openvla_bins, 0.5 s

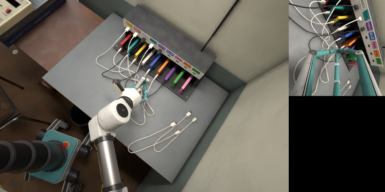R -4 -55 804, 30 -40 87, 95 3 -32, 0, tips 0 -7 198, 5 3 197, -6 4 198. Base. Camera 841, 8 -31 -95

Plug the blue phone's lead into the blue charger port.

125 131 120 128 126 125 0 128 128 128 128 128 128 128 128 128 128 128 128
